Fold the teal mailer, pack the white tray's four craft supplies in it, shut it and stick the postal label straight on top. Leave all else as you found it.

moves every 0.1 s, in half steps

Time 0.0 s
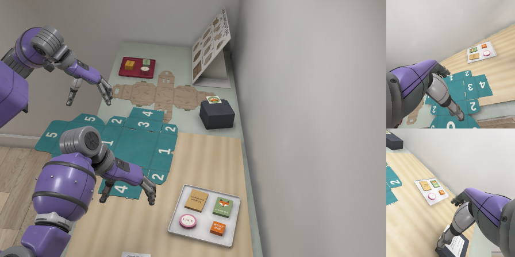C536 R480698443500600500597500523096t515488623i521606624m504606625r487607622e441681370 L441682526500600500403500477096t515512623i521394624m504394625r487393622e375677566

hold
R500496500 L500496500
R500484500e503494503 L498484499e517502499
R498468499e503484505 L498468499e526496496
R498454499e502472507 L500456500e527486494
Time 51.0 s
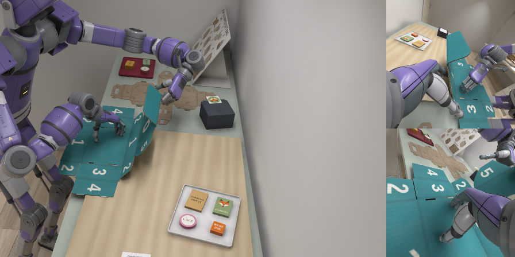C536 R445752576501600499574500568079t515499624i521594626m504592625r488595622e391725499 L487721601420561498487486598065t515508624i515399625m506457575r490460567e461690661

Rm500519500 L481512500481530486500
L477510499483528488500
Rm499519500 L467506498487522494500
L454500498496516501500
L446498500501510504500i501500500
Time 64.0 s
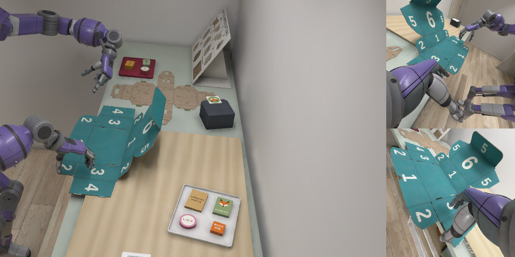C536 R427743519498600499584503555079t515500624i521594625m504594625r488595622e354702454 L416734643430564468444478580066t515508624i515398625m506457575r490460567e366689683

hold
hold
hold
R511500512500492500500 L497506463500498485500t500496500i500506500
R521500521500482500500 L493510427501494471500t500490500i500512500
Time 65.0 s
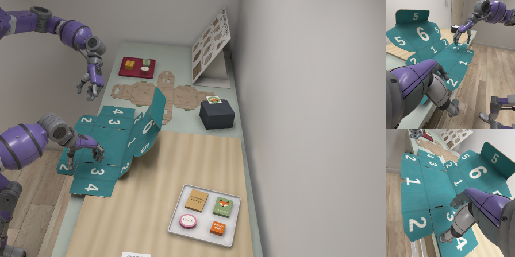C536 R434743526498600499570502571079t515500624i521594625m504594625r488595622e364706461 L415739617459585467434497575034t516488613i516421610m506457575r490460567e356688688

R527500527500478500500 L490516405502492461500t500497495i500500499e495500503
R527500527501478498500 L489516409502492461500t499496500i500505499m500500499r500499499
R527500527501478498500 L489516407500492460500t500499498i500501499
R528500525501480498500 L489516407499492462500t500497499i500503499
R526500525500480500500 L491514409501494463500t501501498i500499499
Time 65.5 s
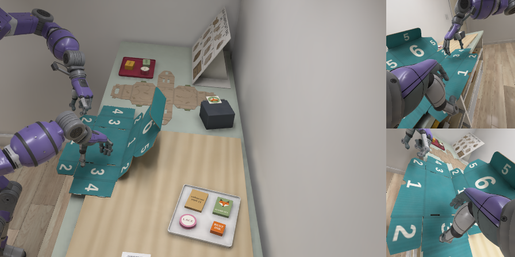C536 R441743533499600499555501584079t515500624i521594625m504594625r488595622e373707468 L413743594491594467432519571028t515483608i516424608m506457574r490459566e358692686

R525502527500480500500 L489516409501494463500t501500499m500500501
R527500527500478500500 L489518407502492461500t500501499
R527500527501478498500 L492522410502492461500
R527498527501478498500 L494524417501492463500
R527500527500478500500 L496538444499494475500
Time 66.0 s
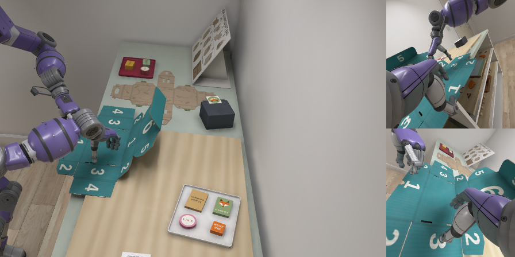C536 R447743539500600499540501592079t515500624i521594625m504594625r488595622e381707477 L412748573520593468437537568029t516484607i516423608m506457575r490459566e360715673

R528500525500478500500 L500552473500496487500
R527502527503478499500 L516544490
R524504524503480499500 L532518497
R521512519500484500500 L536502499
R515522513498490499500 L530500499
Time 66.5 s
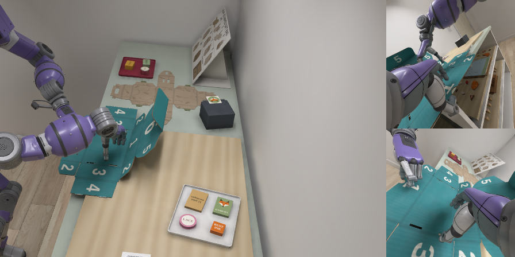C536 R454744546500600500520500598079t515500624i521594625m504594625r488595622e389705488 L417756567528591469439542567029t516484607i516423608m506457575r490459566e360721668

R508530509 L523500499
R503536505500498500500 L518500502
R502534501 L502502515
R502532501 L486504531
R500528500 L484510552
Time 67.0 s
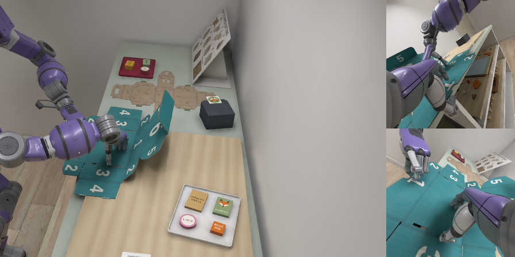C536 R456752547500600500518500598079t515500624i521594625m504593625r488595622e389707491 L419756569528591469439542567029t516484607i516423608m506457575r490459566e360719669

R498528499 L491514562
R499528497 L498512547
Rt501501500m500503501
R497528495m500504502 L504502501
Ri500501501m499505502
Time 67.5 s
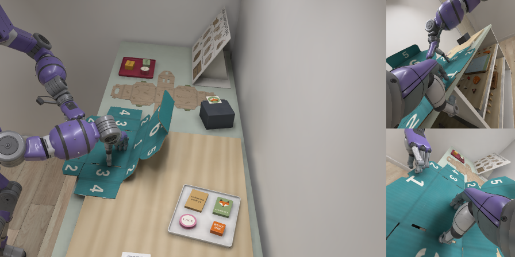C536 R456752548501600500518499598080t515498624i521594625m505592624r488595622e389707492 L417758578528591468439542567029t516484607i516423608m506457575r490459566e355715676

Rt501503501 L506500500
Rm499506502 L530500499500502500500
Rm499506502 L553500498500506500500
Ri501500500m499507502 L547492498502506501500
L526482498
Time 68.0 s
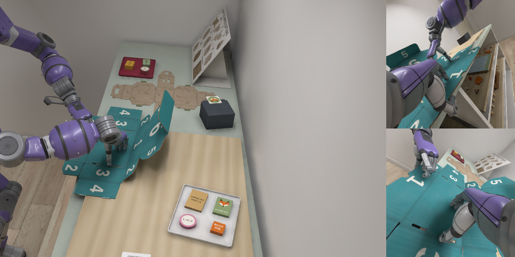C536 R456752548501600501518499598080t515498624i521594626m505592625r488595622e389707492 L424757578528591468441542568029t516484607i516423608m506457575r490459566e361713674

Rm499508502 L511472499503500503500
Rt501503500m499509501 L513466500503500503500
L521460498505500504500
Rm499509501 L528456496505500504500e539464497
Rm499509502 L535454494507500504500t498498499e544462495
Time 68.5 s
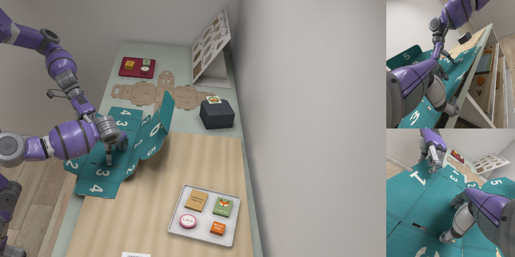C536 R456752548501600501518499598079t515499624i521594626m504593625r488595622e389708492 L427751578526592471439539569031t517485607i516423608m506457575r490459566e366707675

Rt501503501 L542460494506502506500t498497499
Rm499510501 L548470494506502506500
L552474495505500506500
L554486496505500504500t497497499
Rt502502501m499511501 L556494494507500504500
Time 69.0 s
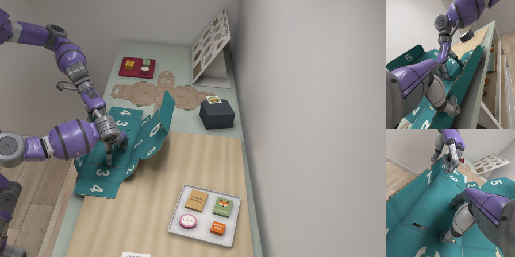C536 R456752547501600501518499598079t515500625i522594626m504593625r488595622e389708491 L437742577521595475438532571029t517484607i516423608m506457575r490459566e376701671

L556502494507500504500
L554510496505500504500t497498499
Rt502501500 L547516498505500504500
Rm500511501 L536516499
L508504500t497498499
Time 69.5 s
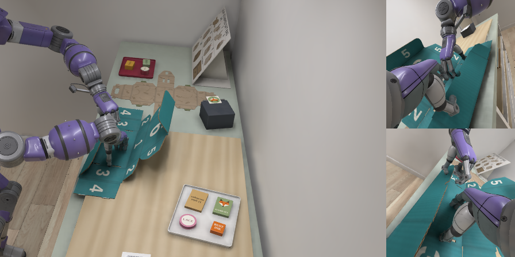C536 R456752547501600501518499598079t515500625i522594626m504593625r488595622e389707492 L448744576518596480437527573028t516483606i516423608m506457575r490459566e383699665

Rm500512501 L479490502497500497500t497499499
Rt501500500 L456486505495500496500
Rm499512500 L450492505493500496500
L452504506493500496500t500501500
L455510505495502496500
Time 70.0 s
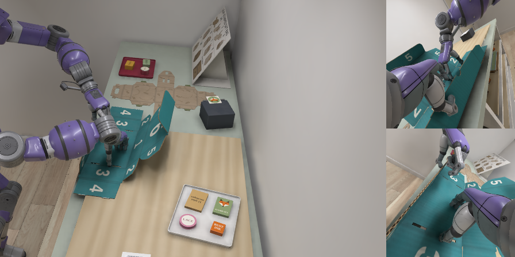C536 R456752548501600501518499598080t515500625i522594626m504596625r488595622e389707492 L438742577521595476438532571027t514482606i516423608m506457575r490459566e376701671

Rt501500500 L456518505495502496500t501502500
L457524503497500497500
L470520501t501501501
Rm499507501 Lt501501500
Ri499500499 L502502501
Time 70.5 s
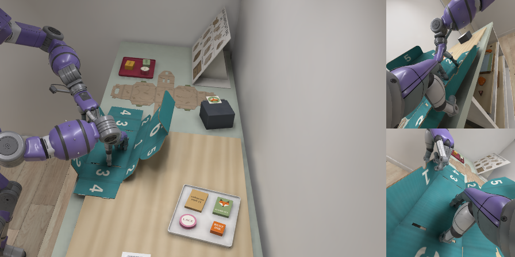C536 R456752548501600501518499598083t515499624i521594626m504599625r488595622e389707492 L429745577523594474439535571028t515483607i516423608m506457575r490459566e370704674

Rm499504501
Rm499502501
Rm500500501
Rm500499501 L504502499
Rt501502500m500498501 L506504500
Rm500497501
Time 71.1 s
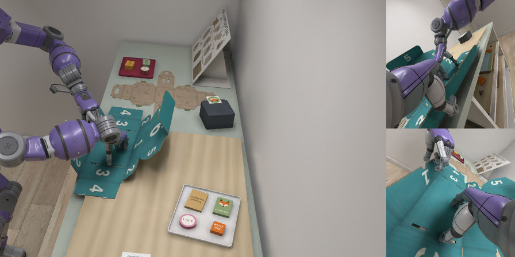C536 R456752548501600501518499598084t515498624i520594625m504600625r488595622e389708492 L430746578523594474439535571029t516483607i516423608m506457575r490459566e370704674

Rm500496502 L504502499
Rt501503501m500495502
Rt501504501m500494502
Rm501493502 L501496511502504501500t499504504i499496504
Rm501493502 L497476545506512502500t499509511i499491512e491440537
Rt501505501m501492502 L493458582511520504500t500511515i500486516
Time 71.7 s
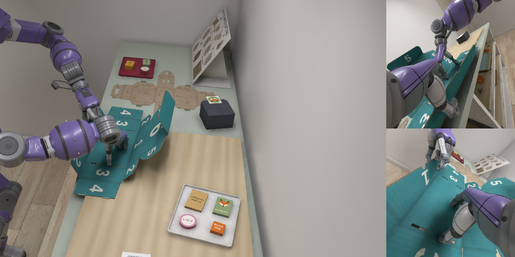C536 R456752548501600501518498598084t516497624i520594625m504599625r488595622e389708492 L429743583521595475442533575039t515490615i515415617m506457575r490459566e370700676

Rm500491501 L493452605518526503500t501512512i500491511
Rt500506501m500490501 L490464606519530506500i500496505
Rm501489501 L491476608519532506500t502505502i500498501
R496530492497500503500t500507501m501489501 L491492608519534506500t500502501
Rt500508501m501488501 L492510606520536504500
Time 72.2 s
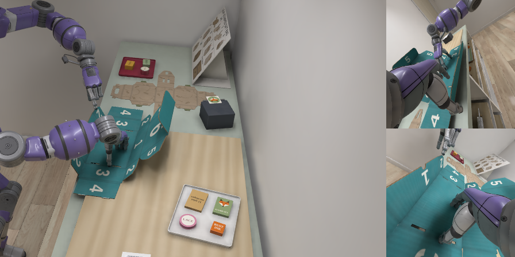C536 R456752548501600501518498598085t515497624i520594625m504598625r488595622e389708492 L426736608514598486461519590054t517500624i515407625m506457575r490459566e360682687

Rm501487501 L492534592517532505500t498501500
Rt500509501 L496562553511518504500
Rt500510501m501486500 L508574515
Rm501485500 L535554496501502503500
Rt500511501 L561522494501500503500
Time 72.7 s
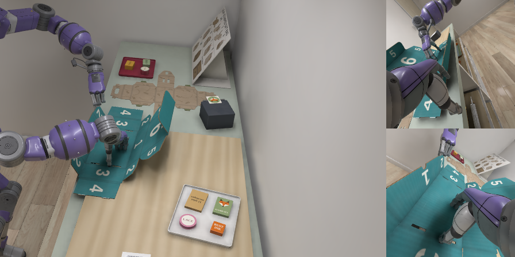C536 R456752548501600501518499598082t515497624i520594625m504594625r488595622e389708492 L429749620509599492474511596055t515501624i515406625m506457575r490459566e360685687

R496528492m501488501 L566500491503500505500e553510470
Rt500511501 L559494485501500509500e556504467
L558490474502500513500
Rt500511501m500492501 L557486459502500513500i499499500
Rt501511501 L546482445501498509500
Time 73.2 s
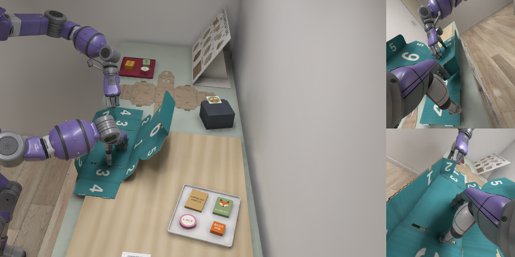C536 R456752548501600501518499598079t515498624i520594625m504590625r488595622e389708492 L443747614501600493474507596054t515501624i515407625m506457575r490459566e375687677

Rt501512502m500494502 L528480431501498504500i499498500
Rm500495502 L502482427
Rm500496502 L481488425i500498500
Rt501512501m500497502 L464500434e508494496
Rm500497502 L457510443e502496501
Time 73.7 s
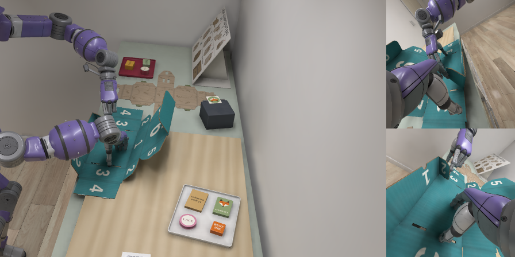C536 R456752548501600501518499598078t515499625i520594625m505591625r488595622e389708492 L440744596500600493473506596055t515501624i514406625m506457575r490459566e382687672

Rm500498501 L456518459e497502503
Rm499499501 L463522472e492506504
L469524484i501499500
Rt500508500m499500502 L485514495
L521490515
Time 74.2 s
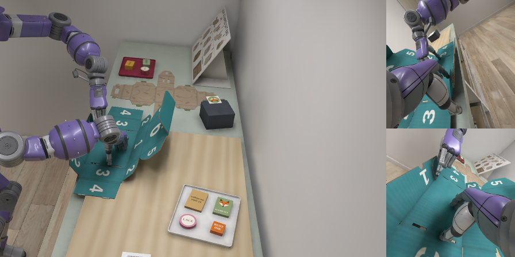C536 R456752548501600501518499598076t515502625i520594625m504591625r488595622e389707492 L432747592500600493473507596056t515501624i515404625m506457575r490459566e380688673

Rm499501502 L551470537
Rt500507500m499501501 L560470556
Rt500506500m499502501 L548484569i500501500
L526500577
Rt501505500m499503501 L515508572499496502500
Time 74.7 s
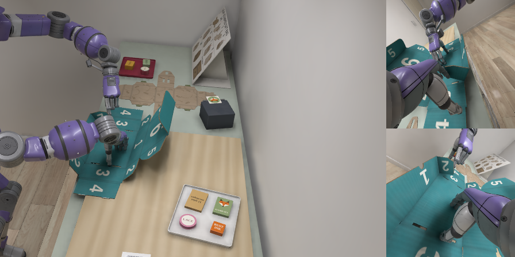C536 R456752548501600501518499598076t515502624i520594625m504592625r488595622e389707491 L442743607500600493473507596055t515501624i515405625m506457575r490459566e379686674

Rt501505501 L523512549496486505500
Rt501504501m500504502 L536508526493474508500e503498499
L542510513492468512500
Rt501503501m499505502 L540506512492466512500
Rm499506502 L540508514492466512500
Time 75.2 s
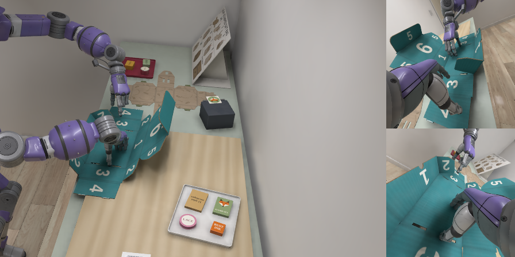C536 R456752548501600501518499598076t515502625i520594625m504592625r488595622e389707492 L450744613494599486450509586055t515501624i515405625m506457575r490459566e379687674

Rt500502500m499506501 L540508514493466510500
Rm499507501 L540510512491468510500
Rt500501500m499508501 L540508512491468510500
Rm499508501 L540508514493468510500
Rt500500501m499509501 L540508512492466512500
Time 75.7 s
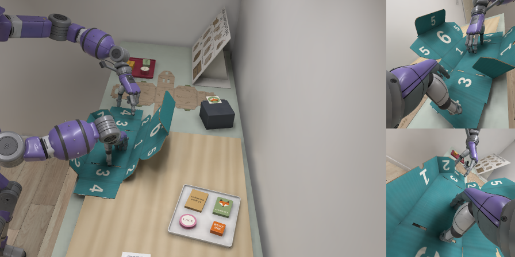C536 R456752548501600501518499598076t515502624i520594625m504592625r488595622e389707491 L459746617490597476427509568055t515501624i515405625m506457575r490459566e381688672

Rt500499501 L541508511492466512500
Rm499510501 L550508509493470510500e521498479
Rt500498500 L572510504e545504451
L586512491e562512421
Rt501498499m499509500 L573512466500500500500e557514417
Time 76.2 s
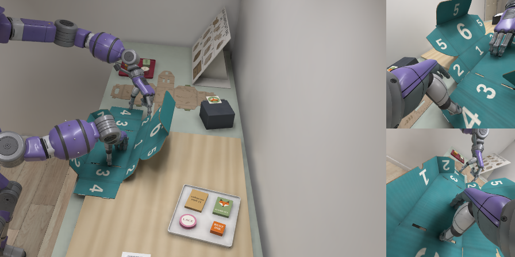C536 R456752548501600501518499598078t515501625i520594625m504595625r488595622e389708492 L475747617489595470417508555055t515501624i515405625m506457575r490459566e389690662

Rt501498499 L540510454e533506447
Rt500497499 L480510471e486500519
Rm499505501 L439506494e454492567
Rm499503501 L429506507501500496500
Rt500497500m500502501 L439506502500504494500i500502500
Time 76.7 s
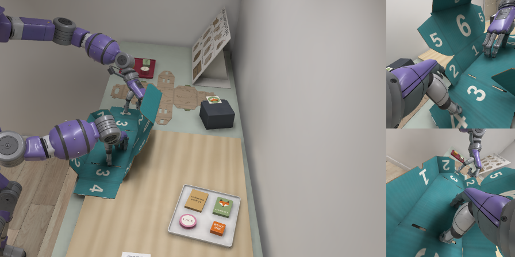C536 R456752548501600501518499598081t515500624i520594625m503598625r488595622e389707492 L467749612491595470417509554056t515501624i515404625m506457575r490459566e387689665

Rt500497500m500501501 L445504494502514488500
L450500486507524485500
Rm500500501 L464496482510526486500
Rt500497500m501499502 L479492479512524489500
Rm501498502 L487488475512524489500
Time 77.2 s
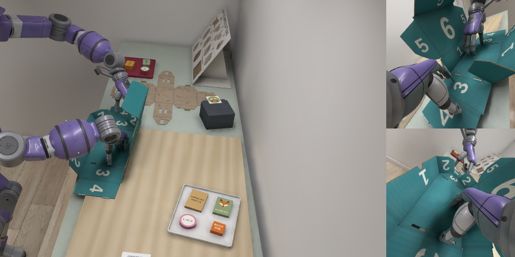C536 R456752548501600501518499598081t515500624i520594625m503598625r488595622e389707492 L457748609497597477428513568055t515501624i515406625m506457575r490459566e380689672

L490488472513524492500i501501501
Rm501498502 L499486468513522493500
Rm501497501 L507484464514522496500e529484475
L511484464514520496500e532484470
Rm501496501 L519486460512524495500i501499500e537488463
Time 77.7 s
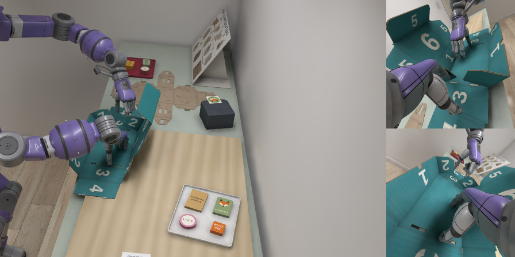C536 R456752548501600501518499598082t515499624i520594625m504597625r488595622e389707492 L457744601499600490445508583054t515501624i515408626m506457575r490459566e385685668

L530496451508530496500
Rm501495501 L542506444505534497500
L551512445503530499500i500498499
Rm501494501 L550520455501522498500
Rt499498500 L543526469i499497499
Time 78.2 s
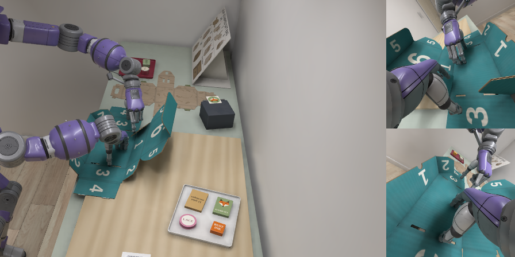C536 R456752548501600501518499598082t515499624i520594625m504597625r488595622e389708492 L468746589500600493467507594054t515501624i516407625m506457575r490459566e397688650

L525520487
Rt499499500m501493501 L490494514500492500500i499497500
L460472536500486500500i500498500
L457472545499480502500
Rm501492501 L469486541499478504500i500501500e465478565
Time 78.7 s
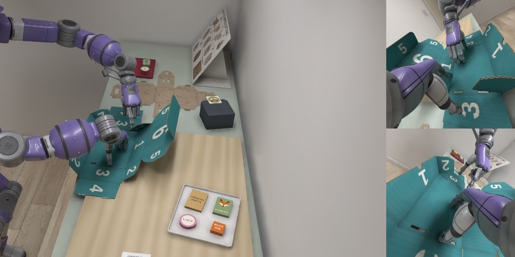C536 R456752549501600501518499598082t515498624i520594625m504596625r488595622e389708492 L463743594500600493459507591056t515501624i515404625m506457575r490459566e394687657

L479494535499476504500i500501500
Rt499500500 L483496535497476503500i500501500
Rm501491501 L491502535492478504500i500501500
L499508535488478505500
L502510534486478504500
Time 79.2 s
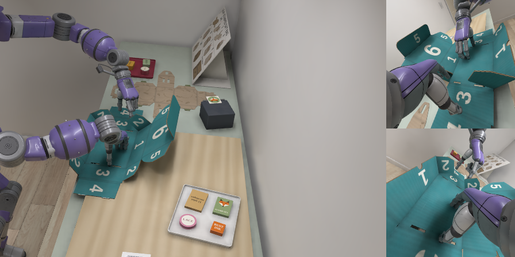C536 R456752549501600501518499598082t515498624i520594625m504596625r488595622e389708492 L460743604499599486440510579055t515501624i515406625m506457575r490459566e386685667

Rt499501500m501490501 L500506540488482505500
L494492559494492500500
L492482567499500497500
Rm502489501 L493486544
Rt499502500 L498496512
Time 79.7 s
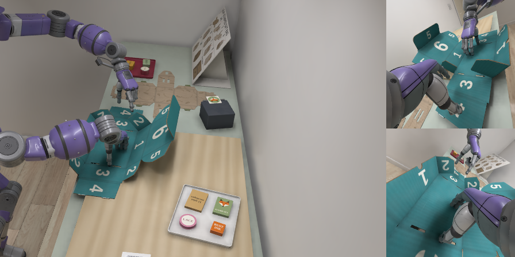C536 R456752549501600501518499598082t515498624i520594625m504595625r488595622e389708492 L458740616500598482436514576055t515501624i515406625m506457575r490459566e379686675

hold
Rm501490501
L499502502503504497500
Rt499502501 L494504506507514490500
L488504511510522482500
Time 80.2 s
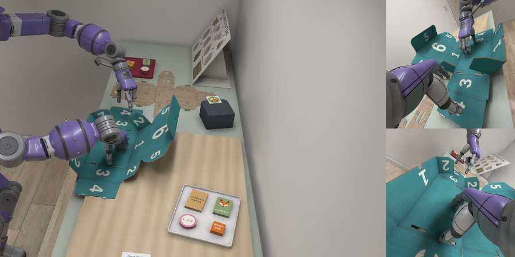C536 R456752548501600501518499598079t515499624i520594625m505592625r488595622e389708492 L457741616504599485441514580055t515501624i515406625m506457575r490459566e378685675

Rm500494502 L485504514513526479500e483494516
Rt499502500 L483506516513528477500
Rm500495501 L483504516513528479500
Rt499503500m500496501 L483506516513528479500
R497530491m499496501 L485506516513528479500
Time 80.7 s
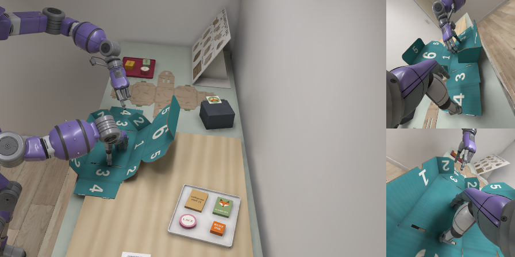C536 R456752548501600501518498598079t515499624i520594625m505592625r488595622e389708492 L453741621521598494466513593055t515501624i515406625m506457575r490459566e373685679

Rm499497501 L485506516513528479500
Rm499498501 L485506516513528479500
L485506516513526479500
Rm500498501 L483506516513526479500
Rm500499501 L485506516513526479500
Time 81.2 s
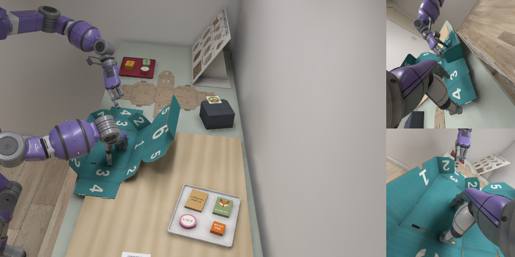C536 R456752548501600501518499598079t515500624i520594625m504592625r488595622e389708492 L449742625537593497488507599055t515501624i515406625m506457575r490459566e367685683

L485506516511528478500
L485508516513528479500
Rm499499502 L485506516513528479500
Rt500502501m499500502 L484506518513528479500
L486508519513528479500
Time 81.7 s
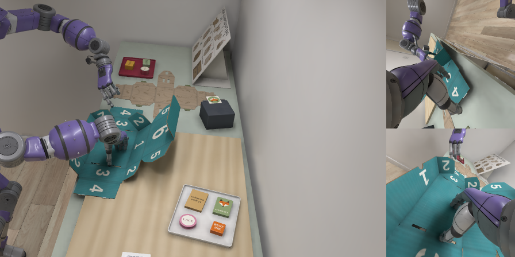C536 R456752548501600501518499598078t515500625i520594625m504593625r488595622e389708492 L444743630555583496516495599055t515501624i515406625m506457575r490459566e361685686

Rt500501500m499501501 L486508519513526479500
Rt500501500m499501501 L487508515513526479500
L489510515513526479500
Rm499502501 L490512514513528479500
L491512514513528479500
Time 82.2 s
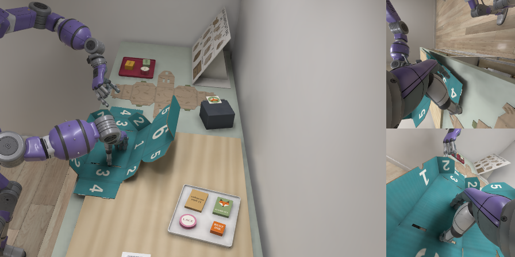C536 R456752548501600501518499598078t515500625i520594625m504593625r488595622e389708492 L441744634569572490536478591055t515501624i515406625m506457575r490459566e356684689

Rt501500500 L491514514513528477500
L496522513510526480500
Rm499502501 L500544513506516487500e501506498
Rt501499500m499503501 L514556510504506495500
L534540504
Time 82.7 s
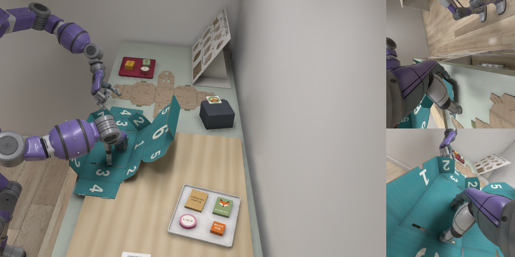C536 R456752548501600501518499598078t515500624i520594625m504593625r488595622e389707492 L441753637575564484546468583055t515501624i515406625m506457575r490459566e354686689

L549512498497502501500
L547484498487506502500
Rt501498500m499504502 L534468500477510506500
L520454498472508510500
Rm499504502 L512446489471506514500
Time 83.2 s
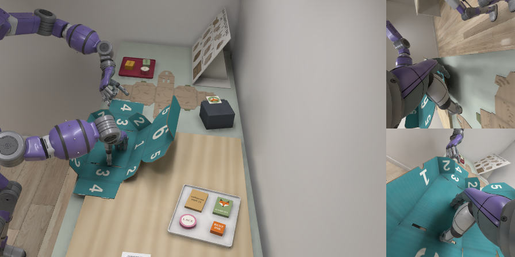C536 R456752548501600501518499598078t515500624i520594625m504593625r488595622e389707492 L449746636571564469552483584056t515501624i516404625m506457575r490459566e361690685

L509440478472502516500
Rm499505501 L505442470475498519500i499503501
Rt501497500 L503456470481494519500m500500499
L501468471485494521500e511488497
Rm499505501 L501476471488494519500i496501499
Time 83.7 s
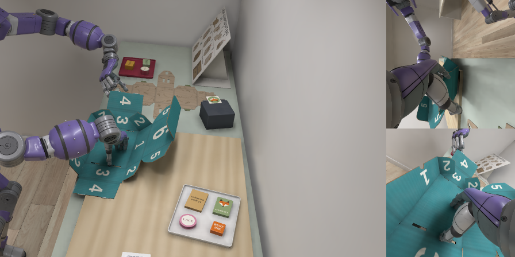C536 R456752548501600501518499598078t515501625i520594625m504593625r488595622e389707492 L448736629562567459551505586054t515501624i516407626m506456574r490459566e364689684

Rm499506501 L501478471490492520500i497500499
Rt501496499 L497482468490490520500
L498484466491488522500
Rm500506501 L498486466493490523500i499498500
Rt501495500 L498486466493490521500i500498500
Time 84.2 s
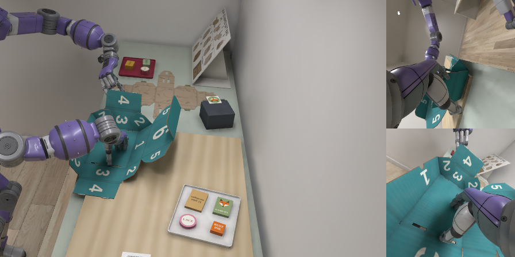C536 R456752548501600501518499598078t515500624i520594625m504593625r488595622e389708492 L447731621552575458541521589054t515501624i514407625m506456574r490459566e366688683

Rm500507501 L499490464495490522500i500498500
Rt500495500 L501492465495490522500i500498500
L502492465497492522500
Rt500494499 L502496461497494524500i501498499
L503500451494492527500
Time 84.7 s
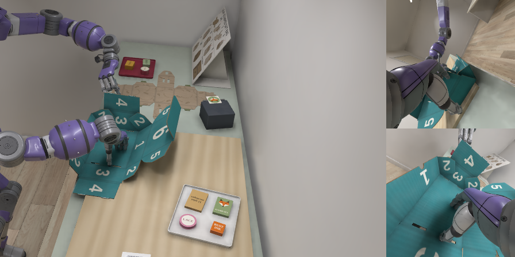C536 R456752548501600501518499598078t515501625i520594625m504593625r488595622e389707492 L446729611539582459529531590055t515501624i514407625m506456574r490459566e370687681

Rm500508501 L503506457491492529500
Rt500493499 L496504505498494518500i500498500e502492501
L489502557506494508500i500498500
L478508590509490505500
L468518589510488507500
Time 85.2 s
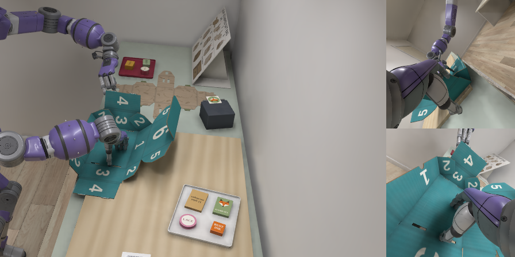C536 R456752548501600501518499598078t515501625i520594625m504593625r488595622e389707492 L442730620531587463518533593055t515501624i515405625m506456574r490459566e368686682

Rt500492499m500509501 L455516576514488515500
L449506555518490522500
L451490524518492529500i500501500
R496518492 L460474494517492533500
R498484493t500491499m500510501 L478460468518492531500e518474495
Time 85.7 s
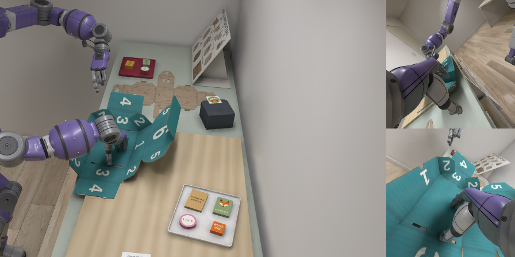C536 R456752547501600501518499598082t515498625i520594625m504596626r488595622e389707492 L429728629514597478503521598055t515501624i515405625m506456574r490459566e359680688

R497446495 L497450455517490526500
R498412499t500501500m500501500 L502444446516490524500
R490406491500502500500t500506500m500494499e508462475 L500450454513490519500
R475420473500508500500t500506500m500492499e490470453 L500472473509494511500
R458438453499514502500 L501492490
